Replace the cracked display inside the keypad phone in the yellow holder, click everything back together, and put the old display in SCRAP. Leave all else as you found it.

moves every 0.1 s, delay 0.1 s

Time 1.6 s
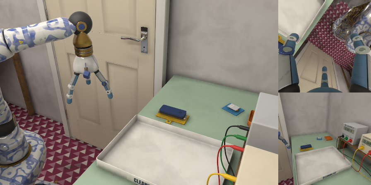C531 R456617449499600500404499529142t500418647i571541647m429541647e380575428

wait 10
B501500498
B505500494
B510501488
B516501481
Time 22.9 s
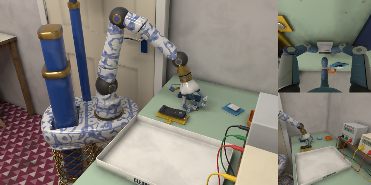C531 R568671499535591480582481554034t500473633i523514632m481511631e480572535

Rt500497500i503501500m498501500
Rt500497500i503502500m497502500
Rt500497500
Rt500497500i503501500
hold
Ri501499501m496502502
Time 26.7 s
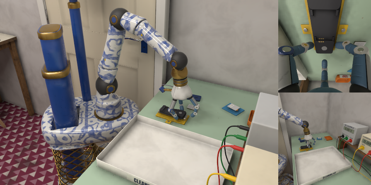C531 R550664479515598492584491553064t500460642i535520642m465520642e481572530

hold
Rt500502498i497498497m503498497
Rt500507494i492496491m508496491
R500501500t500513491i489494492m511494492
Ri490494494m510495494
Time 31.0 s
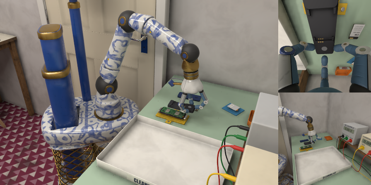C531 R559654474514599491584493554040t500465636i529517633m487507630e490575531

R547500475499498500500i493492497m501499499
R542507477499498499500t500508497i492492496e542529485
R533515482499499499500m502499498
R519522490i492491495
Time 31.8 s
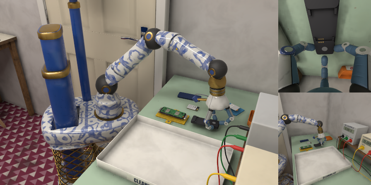C531 R584666461513599490582495556039t500465636i529518633m488507628e518593524

R500511500
hold
hold
hold
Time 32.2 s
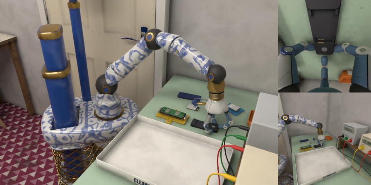C531 R584671461514599489582495556039t500465636i528519633m488507628e519594524

Rt500504499i497495499
R500500500t500500501i499500500
R500499500t500499501i501500501m499501500
R500497500t500498502i502501503m498501500
R500494500t500497503i503501504m497502500
R500490500t500497503i503502504m497502500
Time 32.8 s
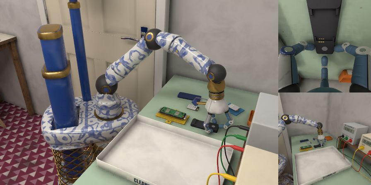C531 R584670461513599489582495556041t500463637i529519635m487507628e519593524

R498478501t500494507i507503509m486508506
R494468503t500497505i505501507m482510513
R479472511501501501500t500500502i502499503m483510512
R464484519502501502500t500500499e471476517
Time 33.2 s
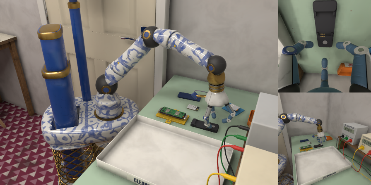C531 R582660462514598489583495556060t500458644i536522643m473515637e516591524

R455493524502501502500t500501498e463474519
R453499525502501502500t500501498e458474515
R451502525503502502500e453476510
R453502525503502502500
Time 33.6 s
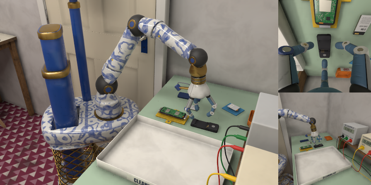C531 R563658472512599492584494555063t500460642i534520642m467519641e500580531

R460502521502501502500
R470502516502501502500
R483501509
hold
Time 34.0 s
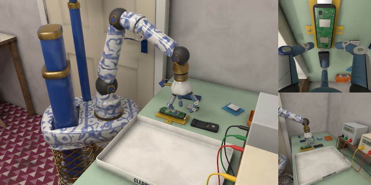C531 R548659480511599495585494553062t500461641i534520642m467519641e480572530

hold
R500500500500500501500
R500501500t500502498i498498497m502499497
R500503500t500505494i496497494m504498494
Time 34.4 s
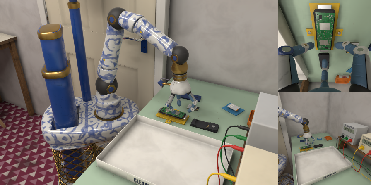C531 R547659481509599495585495553062t500461641i534520642m467519641e479572529

R500505500
R500506500500501500500t500503496i497498495m502498496
R500506500t500501498m501499498
R500507500500501500500t500501499
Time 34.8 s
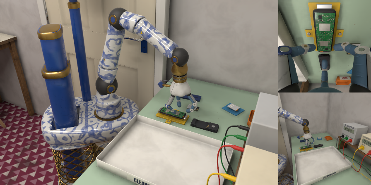C531 R547661480509599495585495552052t500466635i529517635m471517635e480572530

R500507499t500500503i497499499m503499499
R500507499500501500500t500498502i500500499m500500499
R499507500t500501500i499500500m501500500
R500507501t500501497i501500500m499501500
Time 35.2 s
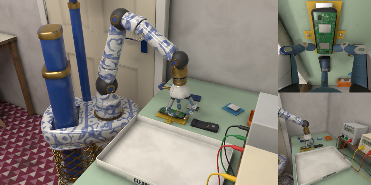C531 R547664480509599495586495551050t500465637i528516634m472516634e482572531

R500506500
R500504500i501500500
hold
hold
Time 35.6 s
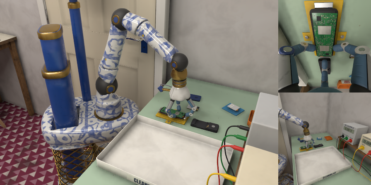C531 R547666480509599495586495551050t500467634i528516634m472517634e483573531

Rt500505499i496498499m504497499
hold
hold
Rt500498500i499499499m503498499
Rt500499500i497498498m503499498
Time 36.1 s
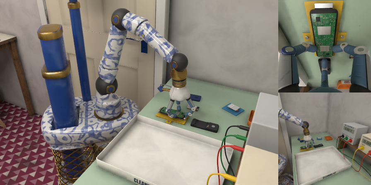C531 R547666480509599495586495551043t500470633i526515633m475514633e483573531

Rm503499498
R500501500t500501499i497498499m502499499
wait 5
R500500499
R500498499
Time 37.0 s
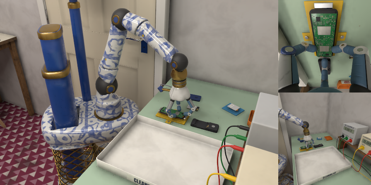C531 R547666480509599495586495551040t500469633i524515632m478513632e483573531

R500496500
R500495500i498498499m501499500
R501495500
R501495500t500501499
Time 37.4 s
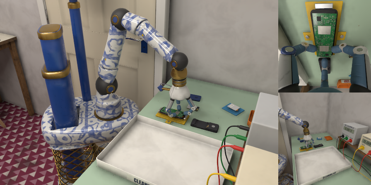C531 R546665480509599495586495551039t500469633i523514632m478513632e482573531

R500495500
R500496500
R500497500
hold
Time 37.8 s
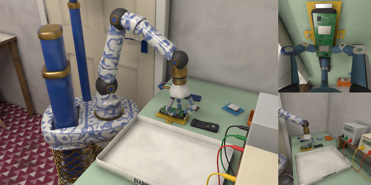C531 R547663480509599495586495551039t500469632i523514632m479512631e481572530

hold
hold
R500491508
R500484518500499501500
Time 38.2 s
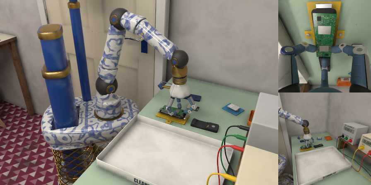C531 R547662481509599495586495551039t500469632i523514632m479512631e481572530

R499487534
R499495547501499502500
R498499554501498503500
R499502553501498503500
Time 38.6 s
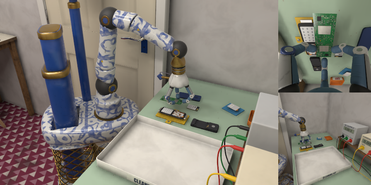C531 R546658496507600495585497552039t500469632i523514632m479512631e470570526

R499512542501498502500
R499523526
R500527512501499501500
R500525504
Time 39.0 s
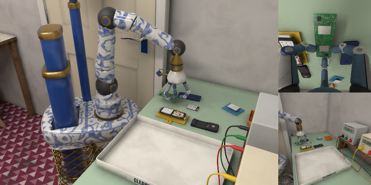C531 R546663511504600495584499554039t500469632i523514632m479512631e468570526

R500518500
R499511499
R499506499
R500502500
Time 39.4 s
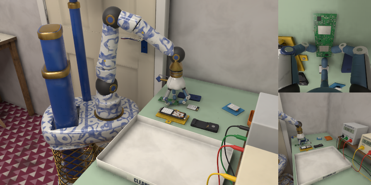C531 R545671512504600496584499555039t500469632i523514632m479512631e473571530

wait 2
Rt500501500i499499500m499501500
R500499500t500499502i502500502m496502502
Rt500498503i506503504m492505504
Rt500497503i507503503m492505504
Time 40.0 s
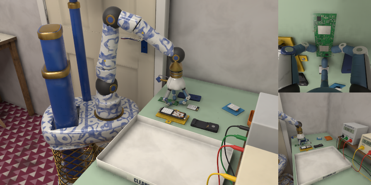C531 R545672512504600496584499555041t500469633i524514633m477513632e473571530

Rt500497502i505503502
Ri505503502
hold
Rt500499500i504503502
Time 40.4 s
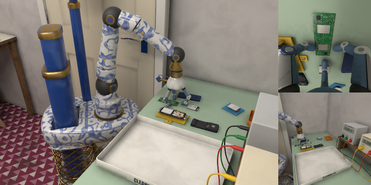C531 R545671512504600496584499555051t500466636i528516635m470517636e473571530

R500499500i504503502
R500498500i505503502
R500493500i504502502
R500485500
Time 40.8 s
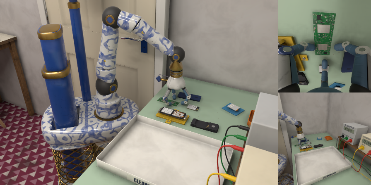C531 R545671512504600496584499555054t500465635i532519636m470517636e473571530

R500476495i499499500
R501469487500501500500i498498499
R502473473500501499500i497498499
R502486459i498499499
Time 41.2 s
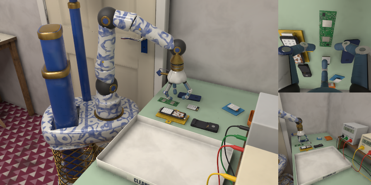C531 R546660508505600496584498554054t500465635i532518636m470517636e468570526

R503498451499501499500e520502514
R503502449499501499500
R503502454499501498500
R502502463
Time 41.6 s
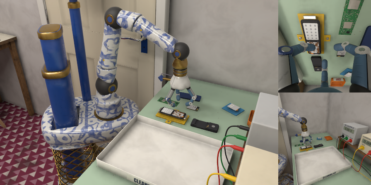C531 R547658491506600496584497553053t500465635i530517636m470517636e475571530

R502502477
R501501490
hold
hold
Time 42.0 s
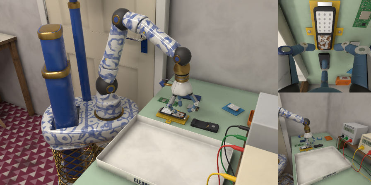C531 R548659480507600496585496553053t500465635i530517636m470517636e483573531

hold
R500504500t500503498i499499499m501499499
R500508500t500503500i497498499m503498499
R500509500t500501499i498499497m502499497
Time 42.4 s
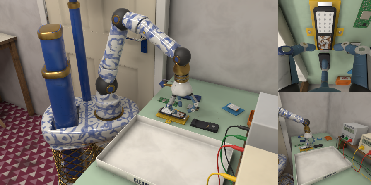C531 R548660480507600496585496553052t500466635i530517635m471517635e483573531

R500509501t500501500i499499500m501499500
R500509500i498499499m502499499
R500509500t500501499i500501500m499500500
R500507500t500501500i497499498m502499498
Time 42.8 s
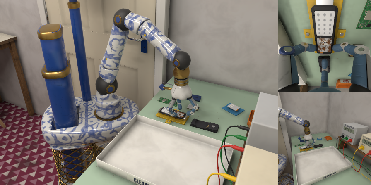C531 R548664480507600496585496553048t500468634i528516634m473516634e485573532

R500506500t500500499i500500499m499500499
R500504500t500501499i499499499m501500499
Rt500500499i501500500m499501500
hold
